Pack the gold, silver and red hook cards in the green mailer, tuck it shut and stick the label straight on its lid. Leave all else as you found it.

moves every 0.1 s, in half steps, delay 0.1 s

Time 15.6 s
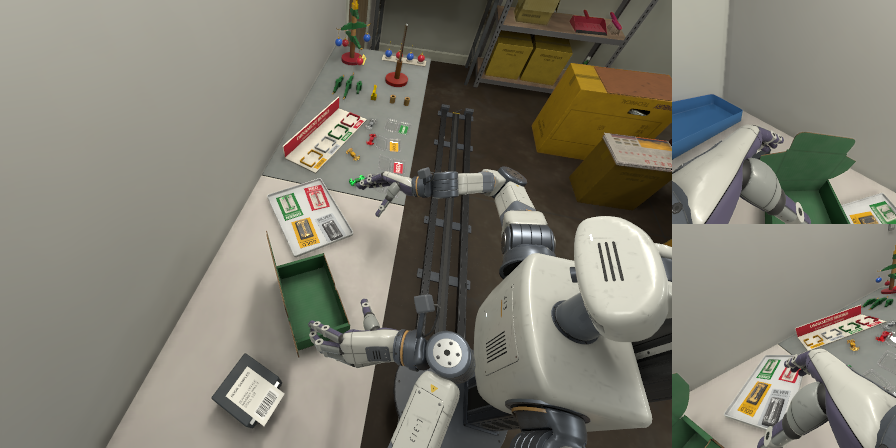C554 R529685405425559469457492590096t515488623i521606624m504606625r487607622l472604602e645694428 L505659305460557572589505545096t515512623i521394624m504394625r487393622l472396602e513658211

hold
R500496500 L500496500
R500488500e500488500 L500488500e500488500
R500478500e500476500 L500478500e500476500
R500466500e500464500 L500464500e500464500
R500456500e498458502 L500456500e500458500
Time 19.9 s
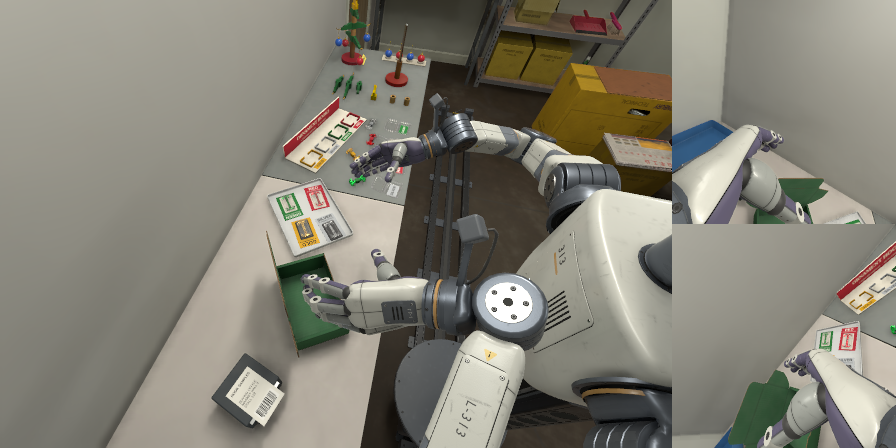C554 R523635380434507425436548560096t515488623i521606624m504606625r487607622l472604602e642654424 L505609305460557572589505545096t515512623i521394624m504394625r487393622l472396602e513608211

R481458443386482510500e481546479
R478448461374484507500e477548477
R473446483366488503500e472550473
R468454508362490500500e468550472
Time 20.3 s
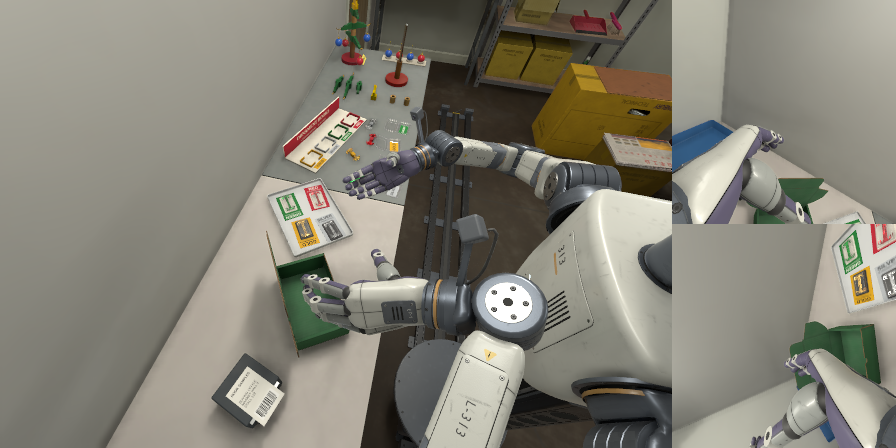C554 R518623373443444439429570502096t515488623i521606624m504606625r487607622l472604602e638663420 L505609305460557572589505545096t515512623i521394624m504394625r487393622l472396602e513608211

R460470530356492496500e464550470
R451496551353496488500
R439530559351498482500
R433568560352502474500
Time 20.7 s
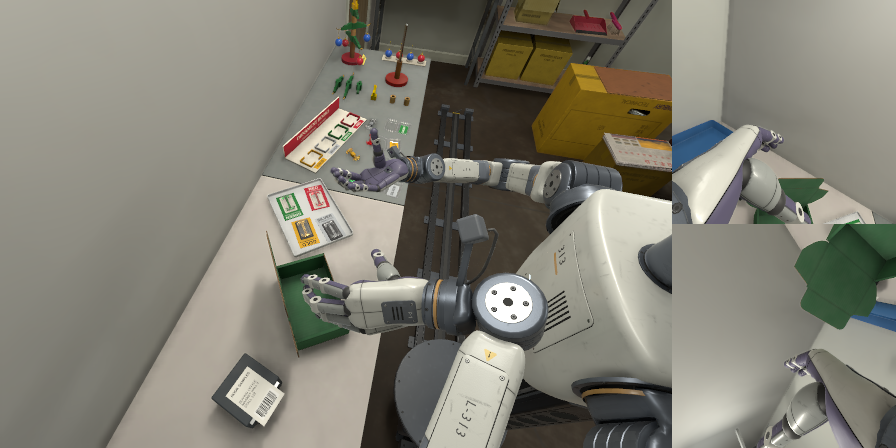C554 R509620384440420510433543439096t515488623i521606624m504606625r487607622l472604602e630672414 L505609305460557572589505545096t515512623i521394624m504394625r487393622l472396602e513608211

R430608546356506468500
R431640526362508460500e448532467
R440668497365510453500e446534463
R452676473377514449500e442524469
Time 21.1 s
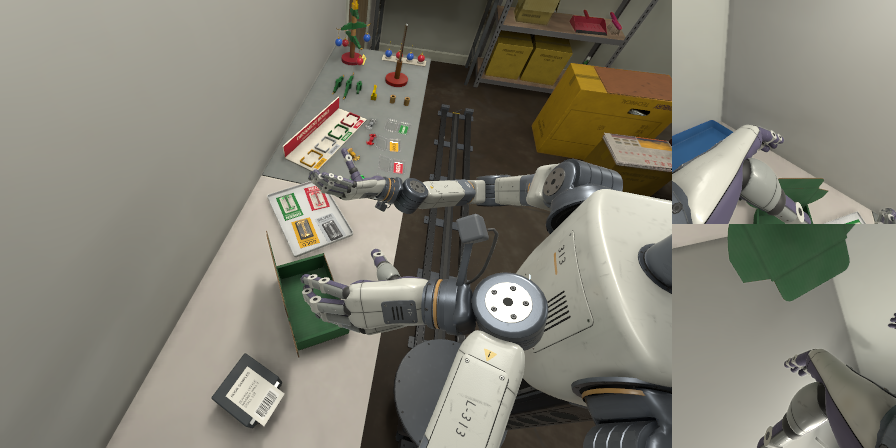C554 R496648392430477567433490427096t515488623i521606624m504606625r487607622l472604602e620680406 L505609305460557572589505545096t515512623i521394624m504394625r487393622l472396602e513608211

R467666454389516450500e440518471
R479640443401520453500e434512474
R488612437411524457500e430506474
R496590430426526458500e428502474
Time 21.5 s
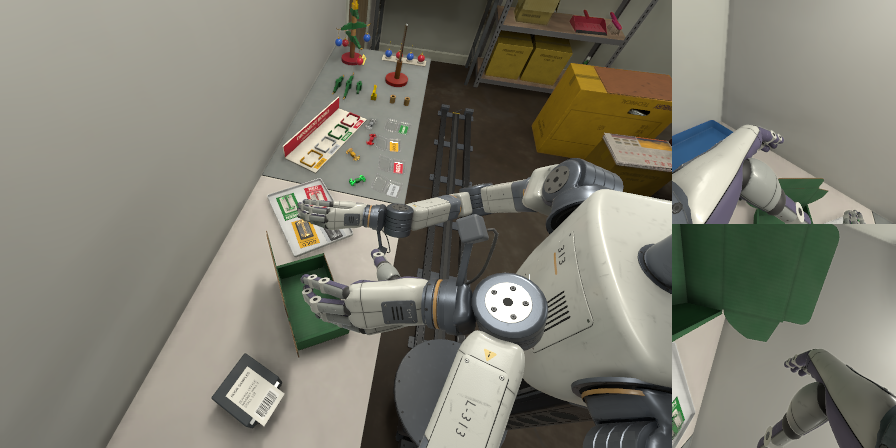C554 R491679381443547567418469452096t515488623i521606624m504606625r487607622l472604602e607683401 L505609305460557572589505545096t515512623i521394624m504394625r487393622l472396602e513608211

R504574428436526462500e430498474
R512564425446524463500e435498476
R518552429456522464500e441496477
R522542435464520466500e447492479
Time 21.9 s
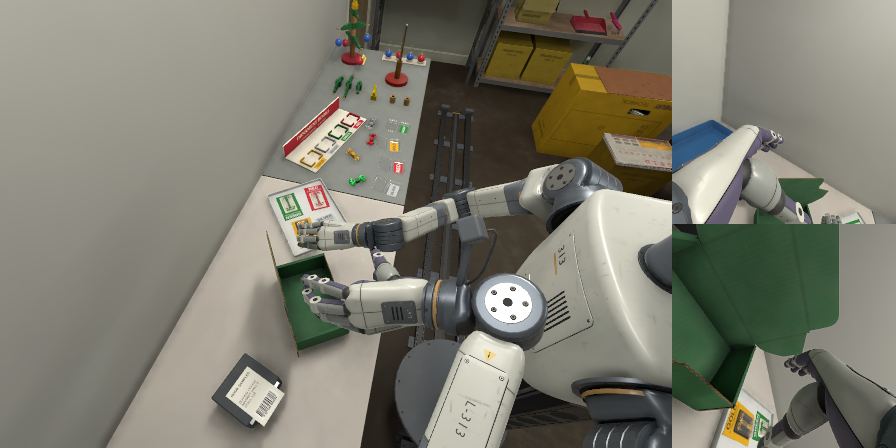C554 R494694366469581549405478478096t515488623i521606624m504606625r487607622l472604602e595683396 L505609305460557572589505545096t515512623i521394624m504394625r487393622l472396602e513608211

R523532443472518468500e453490481
R523524451478516471500e459490482
R522518459485514477500e467492486
R520514469489510483500e475494489
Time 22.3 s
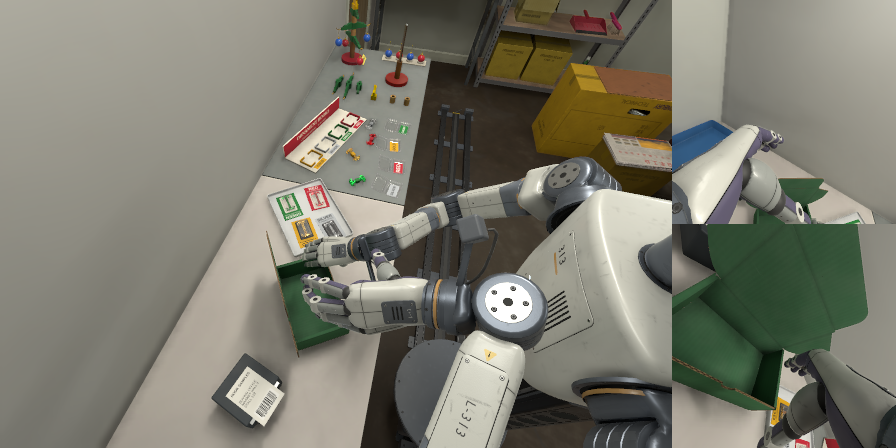C554 R499700356491592538401494491096t515488623i521606624m504606625r487607622l472604602e587681393 L505609305460557572589505545096t515512623i521394624m504394625r487393622l472396602e513608211

R515508477491508486500e482496493
R509502487
R504500494498502496500
hold
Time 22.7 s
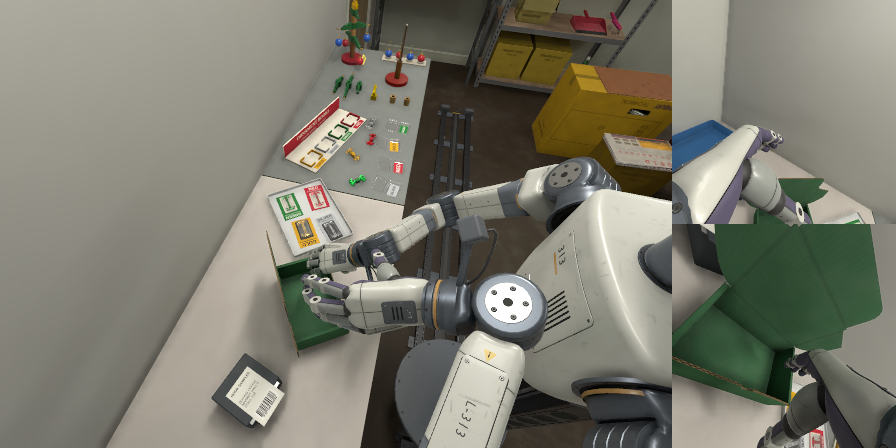C554 R501701352498594534400500495096t515488623i521606624m504606625r487607622l472604602e584681392 L505609305460557572589505545096t515512623i521394624m504394625r487393622l472396602e513608211

hold
hold
L494498500498508498500
L486498501496518494500
L478496501493526490500
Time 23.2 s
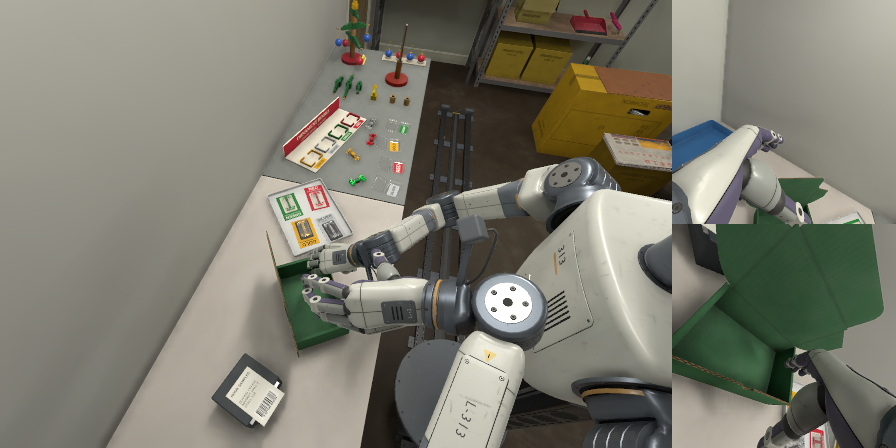C554 R501701353498594534400500495096t515488623i521606624m504606625r487607622l472604602e584681391 L504609305463558573591505542096t515512623i521394624m504394625r487393622l472396602e514609208

L476498501491534488500
L480500499491536488500
L484504497491538490500
L492510494494538492500
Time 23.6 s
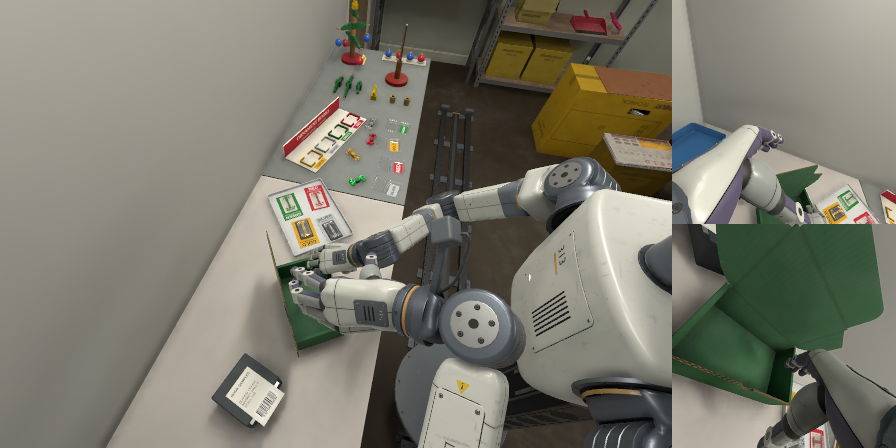C554 R501701352498594534400500495096t515488623i521606624m504606625r487607622l472604602e584681391 L501609305484564575598500521096t515512623i521394624m504394625r487393622l472396602e519612199

L498516492494540492500
L505522490494540492500
L509524487494540494500
L513528485496540496500e532516460
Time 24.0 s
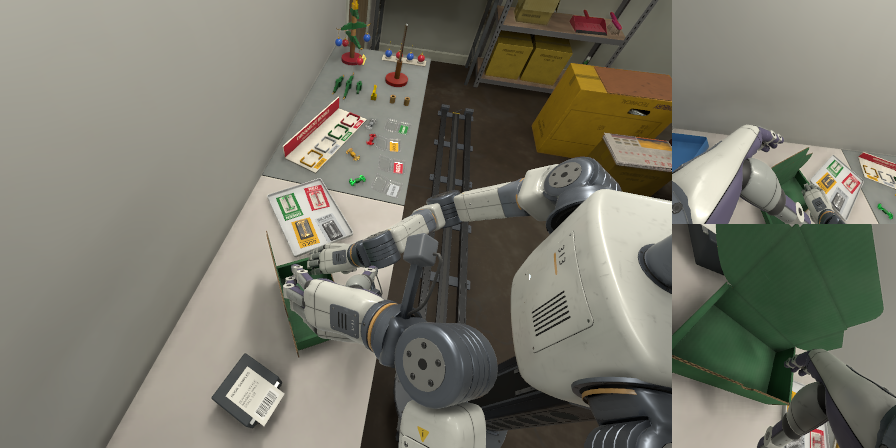C554 R501701352498594534400500495096t515488623i521606624m504606625r487607622l472604602e584681391 L501612303508568573600495494096t515512623i521394624m504394625r487393622l472396602e524617191

L515528483496540496500
L517528483498540496500
L519528483498540498500
L517528481498540498500
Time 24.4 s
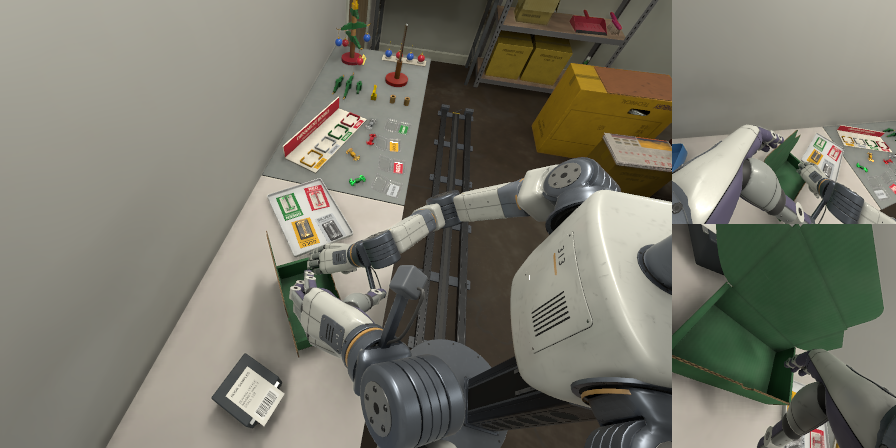C554 R501701352498594534400500495096t515488623i521606624m504606625r487607622l472604602e584681391 L505618300529569567594492468096t515512623i521394624m504394625r487393622l472396602e529620185

L513524481498536498500
L509518483498532498500
L507514488500524498500
hold
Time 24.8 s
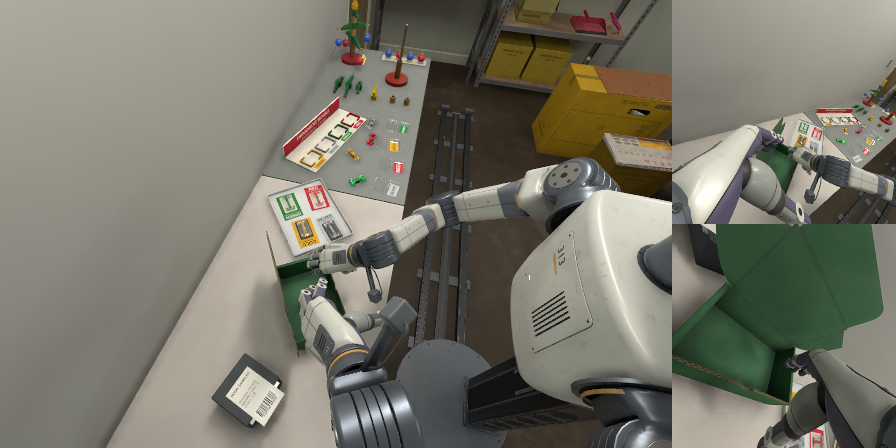C554 R501701352498594534400500495096t515488623i521606624m504606625r487607622l472604602e584681391 L508622296544569557584491447096t515512623i521394624m504394625r487393622l472396602e531623183

L502504498500504500500
hold
hold
B500499501
B500492508
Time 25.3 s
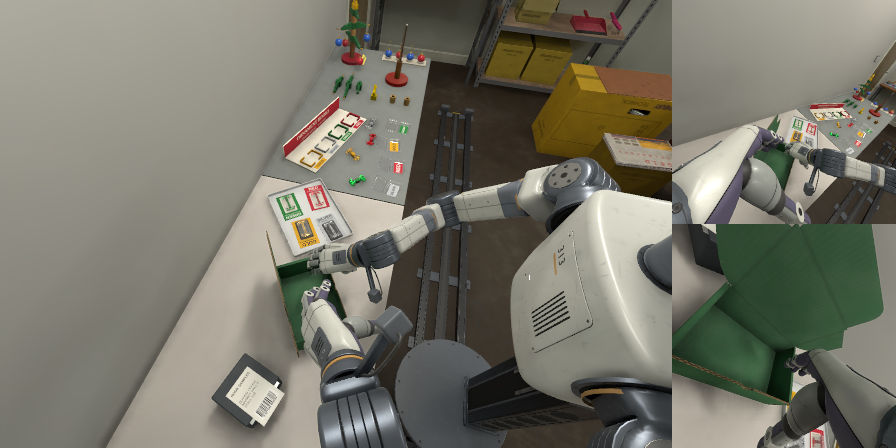C554 R501701352498594534400500495096t515488623i521606624m504606625r487607622l472604602e584681392 L509623296546569556582490444096t515512623i521394624m504394625r487393622l472396602e532623183

B500478522
B500461537
B498448549
B496441557
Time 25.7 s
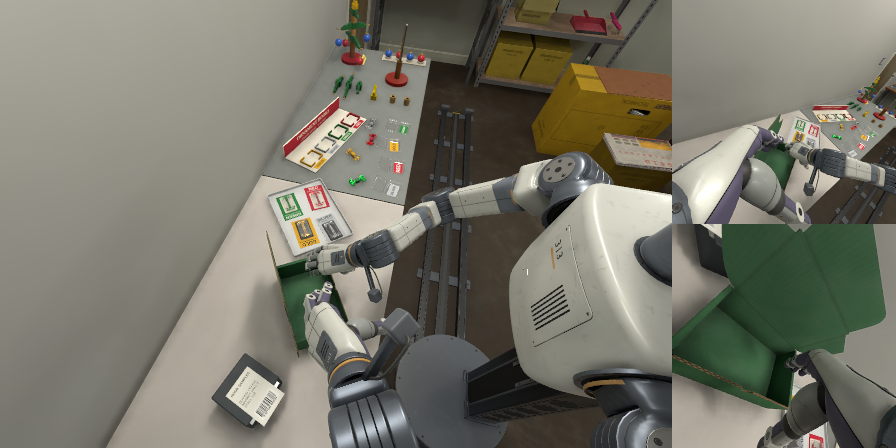C554 R500701353496594534401500488096t515488623i521606624m504606625r487607622l472604602e578681400 L511623296542569559586491450096t515512623i521394624m504394625r487393622l472396602e546623188

B495441558
B493446553
B492457543
B493471530
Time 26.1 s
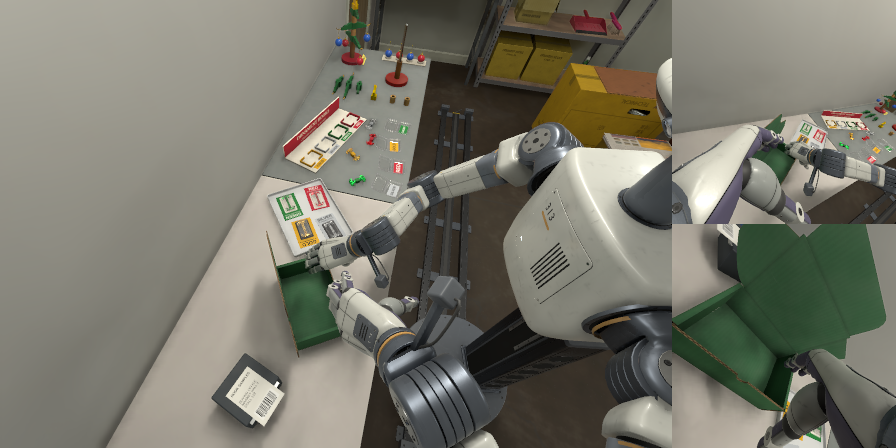C554 R500701356491594533404500472096t515488623i521606624m504606625r487607622l472604602e571681414 L520623303532569565593490465096t515512623i521394624m504394625r487393622l472396602e570623199

B497487514
hold
hold
hold
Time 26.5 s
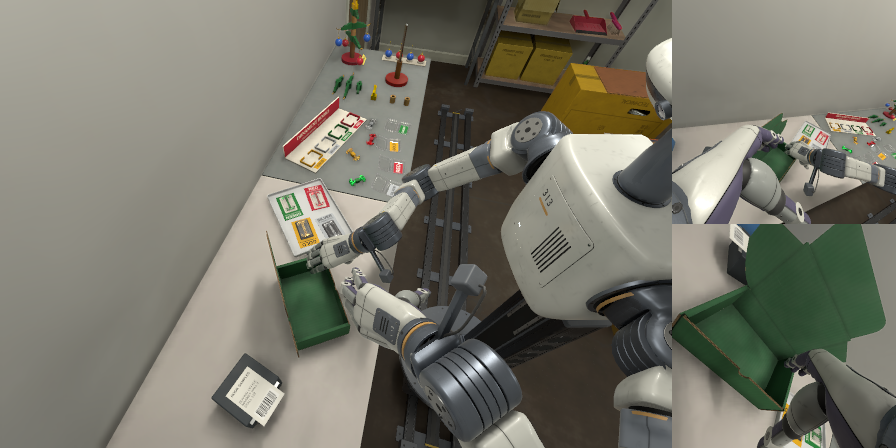C554 R500701356489594532405500469096t515488623i521606624m504606625r487607622l472604602e569681416 L523623304529569566594490468096t515512623i521394624m504394625r487393622l472396602e574623201

hold
hold
hold
hold
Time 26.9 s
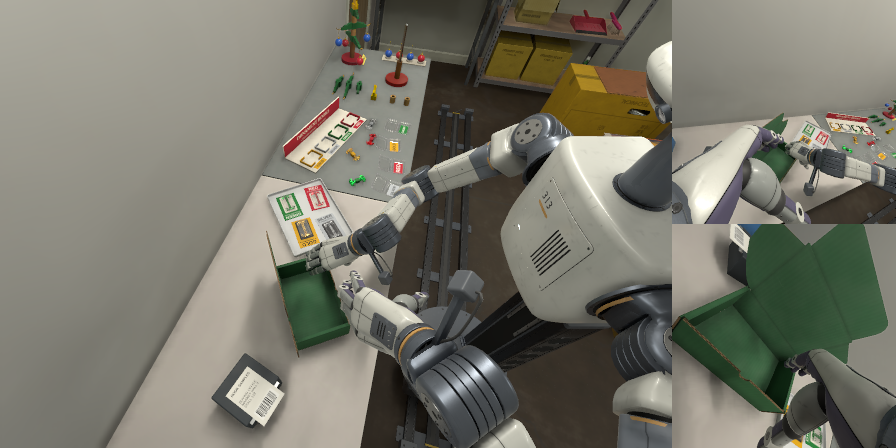C554 R500701356489594532405500469096t515488623i521606624m504606625r487607622l472604602e569681416 L523623304529569566594490468096t515512623i521394624m504394625r487393622l472396602e574623201

hold
hold
hold
hold
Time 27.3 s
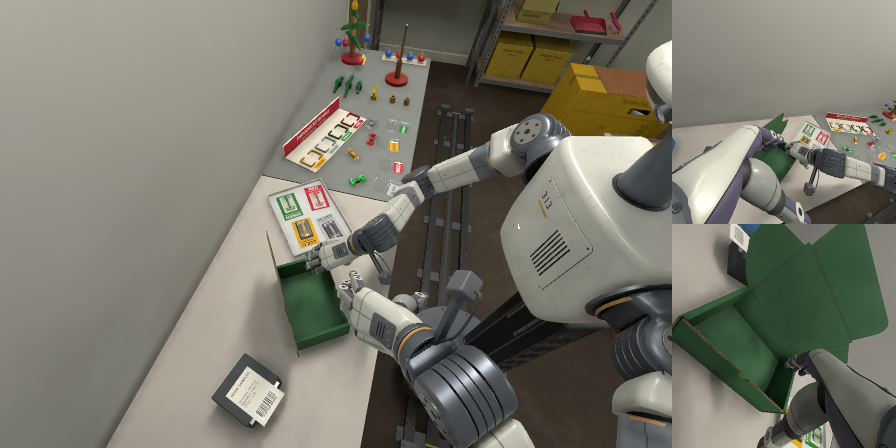C554 R500701356489594533405500469096t515488623i521606624m504606625r487607622l472604602e569681416 L523623303529569566594490468096t515512623i521394624m504394625r487393622l472396602e574623201

Rr500499500
Ri501500500m501500500r500482501l500495503
Ri502500500r501452490l503467506
Ri502500500m502500500r502438461l507440489
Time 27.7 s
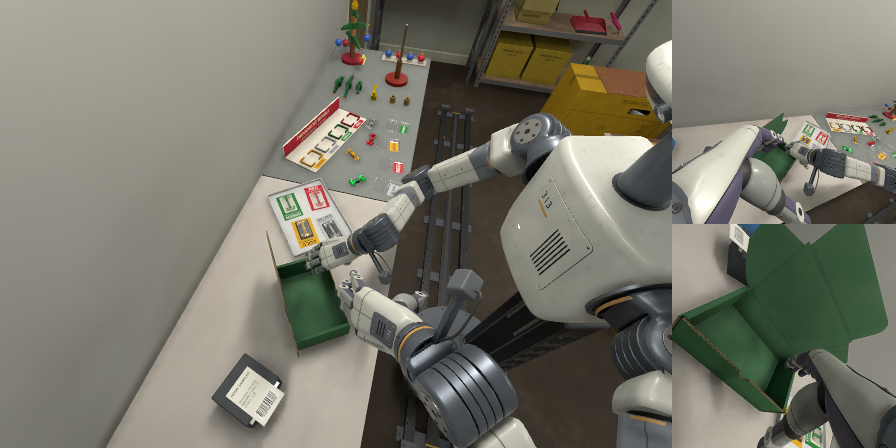C554 R500701356489594532405500469096t515488623i522605624m504606625r488594623l472600604e569681416 L523623303529569566594490468096t515512623i521394624m504394625r487393622l472396602e574623201

Rr502458450l507444460
Rr501484463l502472455
Rr501498481
Rl501500492
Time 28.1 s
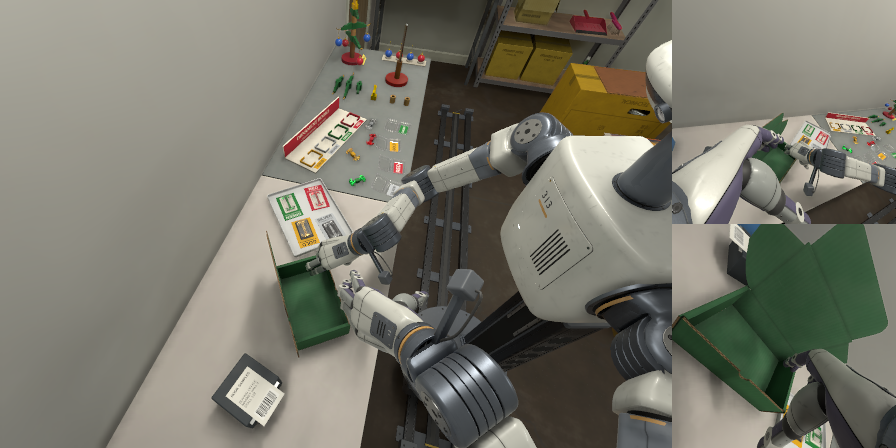C554 R500701356489594532405500469096t515488623i523606624m506606625r490540573l478538566e569681416 L523623304529569566594490468096t515512623i521394624m504394625r487393622l472396602e574623201

R500500498t500504501i500494501m500495500r500500495l501500496
R503500490t500512501i500485501m500488500
R507500480t500512501i501486501m500488500
R508500471t500513500i501489500m500488500
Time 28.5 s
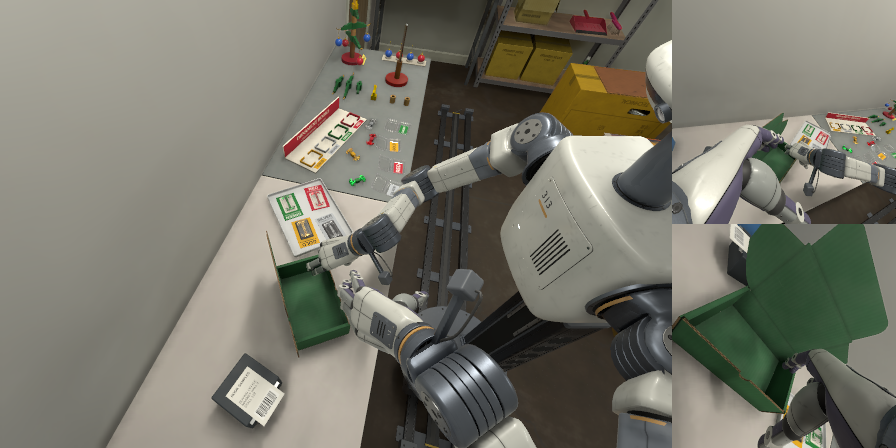C554 R501701355489594532405500469085t515496624i523594626m506598625r490540566l479539560e569681414 L523623304529569566594490468096t515512623i521394624m504394625r487393622l472396602e574623201

R508500469t500512500i500489500m500488500
R508500469t500513500i500489500m500488500
R508500471t500513500i500489500m500488500
R508500471t500511500i500488500m500488500
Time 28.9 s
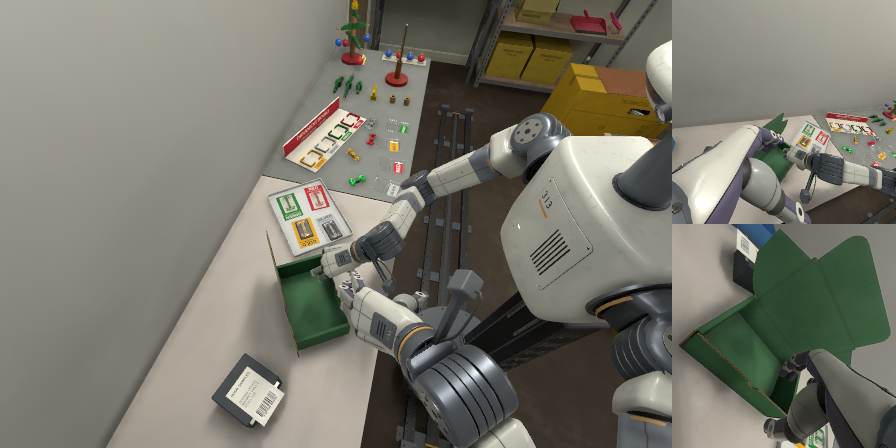C554 R502701349489594532405500469055t515511624i524580626m506583625r490540566l479539560e568682410 L523623303529569566594490468096t515512623i521394624m504394625r487393622l472396602e574623201

R508500471t500510500i500494500m500488500
R508500469t500507500i500494500m500495500
R508500469t500503500m500496500
R510500469
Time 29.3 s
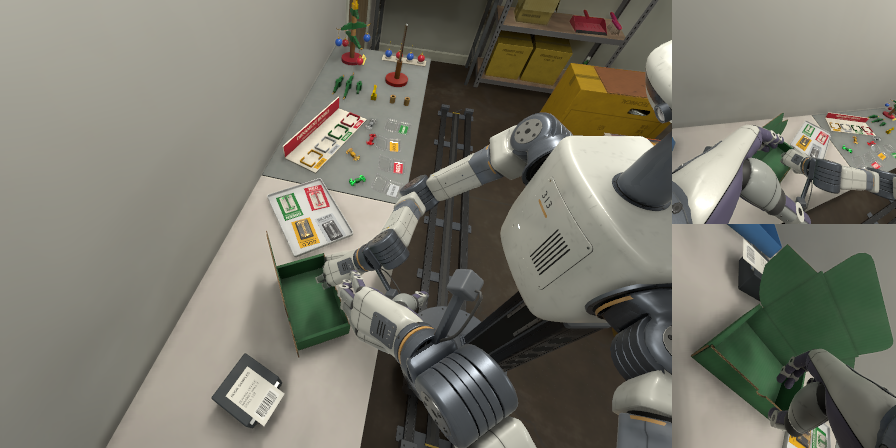C554 R504701344489594532405500469033t515523624i524571626m506571625r490540566l479539560e567683405 L523623304529569566594490468096t515512623i521394624m504394625r487393622l472396602e574623201

R510500471t500509498i499494498m500493498r500500498l500500498
R508500471t500501500i500500499m500499500r501500500l500500499
R506500472i500502500m500501500r500500501
R508500469
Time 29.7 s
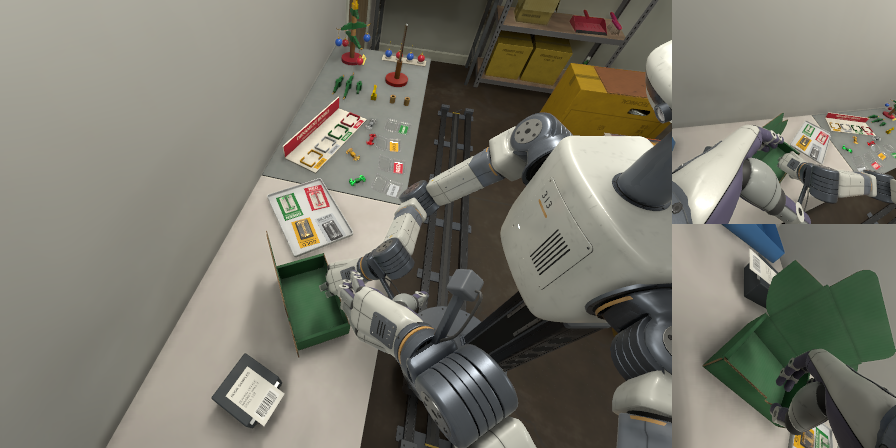C554 R506701338489594533405500469026t515527624i523567625m506567625r490540565l479539559e566684400 L523623304529569566594490468096t515512623i521394624m504394625r487393622l472396602e574623201

R508500471
R507500480
hold
hold
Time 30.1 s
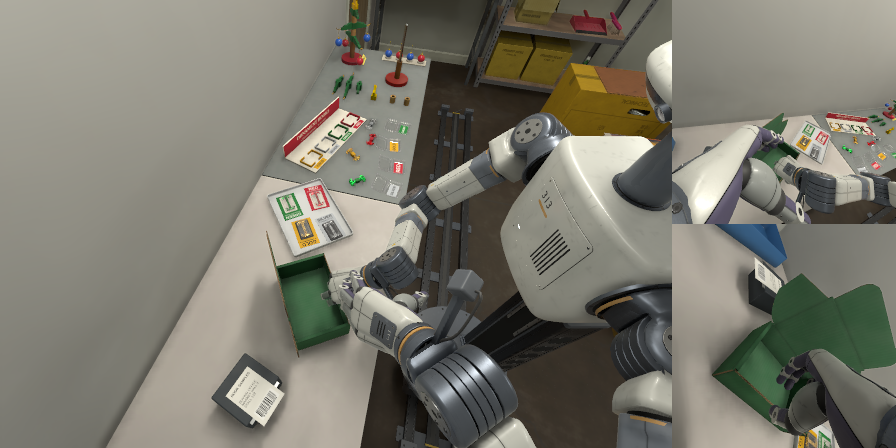C554 R507701333489594533405500469030t515524624i524569625m506569625r490540566l478539559e566684397 L523623303529569566594490468096t515512623i521394624m504394625r487393622l472396602e574623201

hold
R500520498
R502538496
R504552496
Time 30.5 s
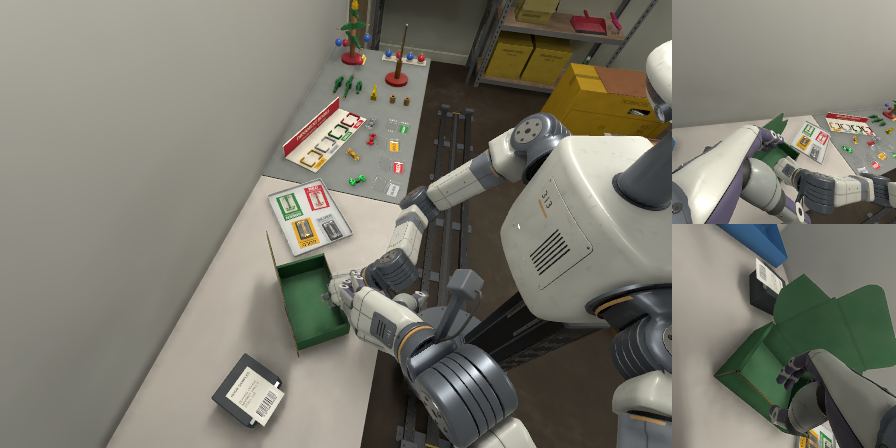C554 R507705333489594533405500469030t515524624i524570625m506569625r490540566l478539559e567685397 L523623303529569566594490468096t515512623i521394624m504394625r487393622l472396602e574623201

R502548498e513506509
R500546500
R498540502
R500526500
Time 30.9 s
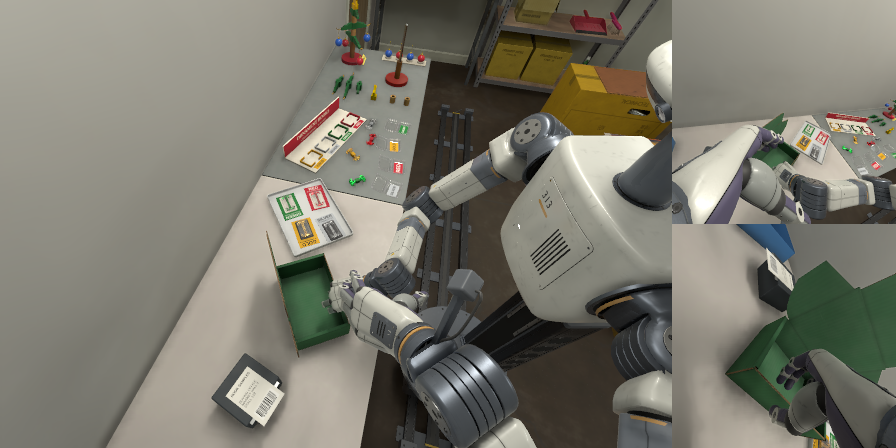C554 R507713332489594533405500469030t515524624i524570625m506569625r490540566l478539559e570686398 L523623304529569566594490468096t515512623i521394624m504394625r487393622l472396602e574623201

hold
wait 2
Rt500505500i500496500m500496500
hold
Rt500505500i500496500m500496500
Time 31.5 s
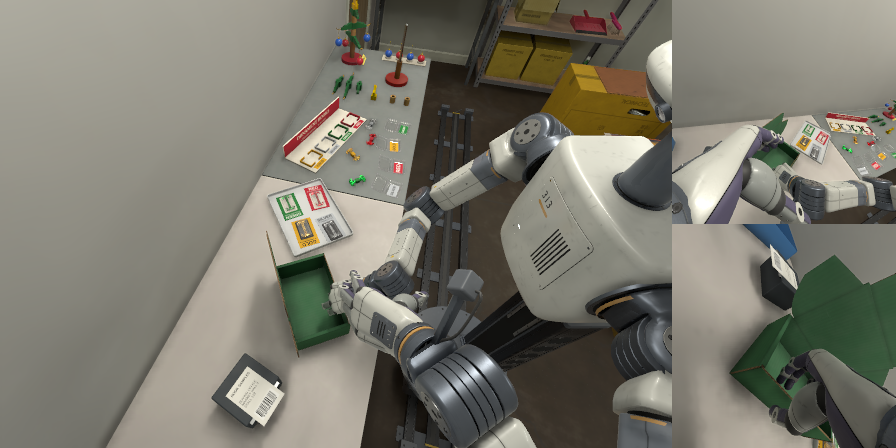C554 R507715332489594532405500469026t515527624i524568625m506567625r490540566l478539559e570687398 L523623303529569566594490468096t515512623i521394624m504394625r487393622l472396602e574623201

Rt500505500i500496500m500496500
Ri500496500m500496500
Rt500504500i500495500m500495500
Rt500504500i500495500m500495500
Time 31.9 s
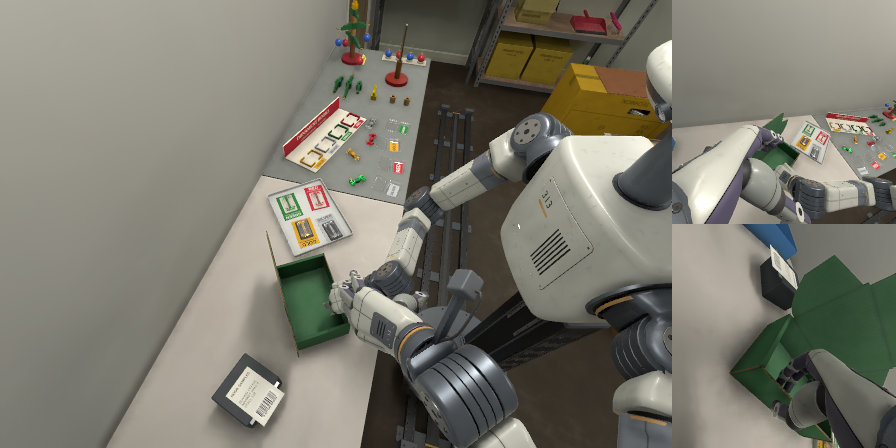C554 R507715332489594532405500469015t515532624i524562625m506562625r490540566l478539559e570687398 L523623303529569566594490468096t515512623i521394624m504394625r487393622l472396602e574623201

Rt500504500i500495500m500495500
Rt500505500i500495500m500495500
Rt500505500i500495500m500495500
Rt499505500i500495500m500495500
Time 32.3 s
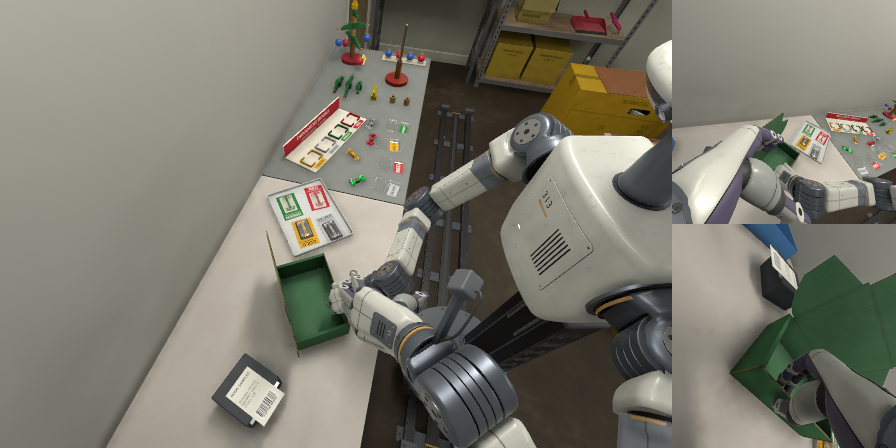C554 R507715332489594532405500469004t516537625i524556625m506555625r490540566l478539559e570687398 L523623303529569566594490468096t515512623i521394624m504394625r487393622l472396602e574623201

Rt500501500i500496500m500498500
R502500504500494500500t501511496i499496498m500496497r500500499
R507502512500484500500t502521491i498492496m499491495r500500497l501501498
R511502519500474500500t503528486i497488494m499488493
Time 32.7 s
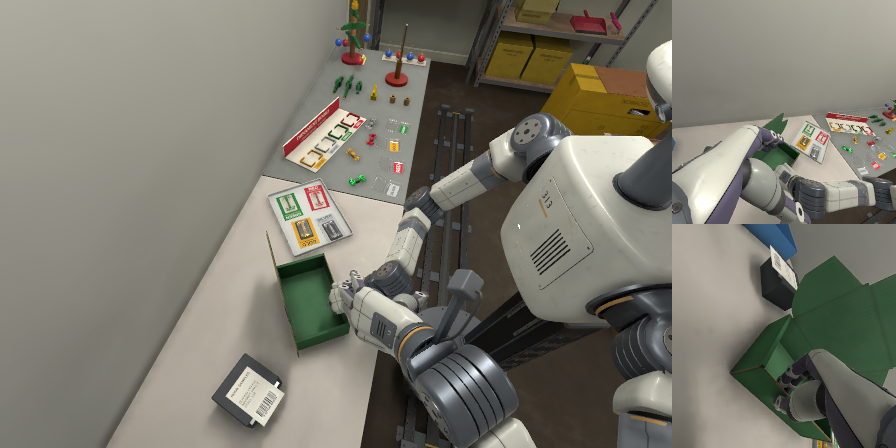C554 R507715333488594532406500466000t516540624i524553625m506553625r490540566l479539559e571686400 L523623303529569566594490468096t515512623i521394624m504394625r487393622l472396602e574623201

R514500527500466500500t503526487r500500497l501501497
R516500529500462500500i496486494m499487493r500500497
R516500531500460500500t502525488r500500497l500500498
R516500531500458500500r500500497l500500498
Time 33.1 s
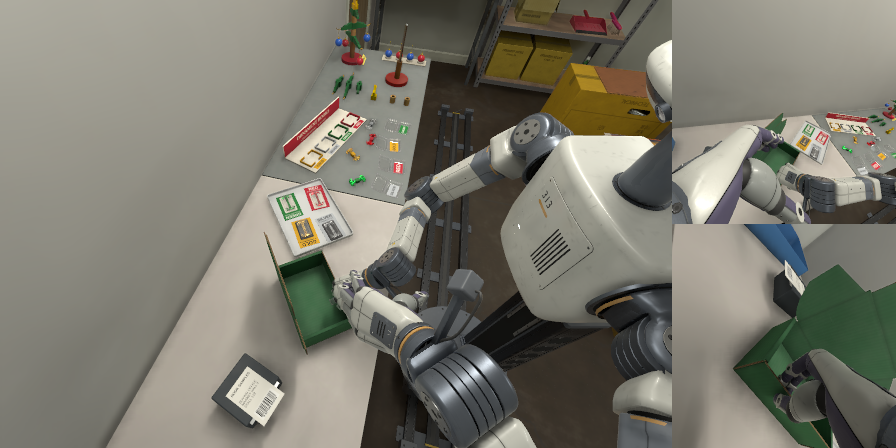C554 R510715338481594529416500446000t515541624i523554625m503552624r490540562l479540556e573684413 L523623304529569566594490468096t515512623i521394624m504394625r487393622l472396602e574623201

R514498531500458500500
R512498531500460498500i498484493m504490494r500501497l500501498
R510500530500460498500
R508500530500460500500
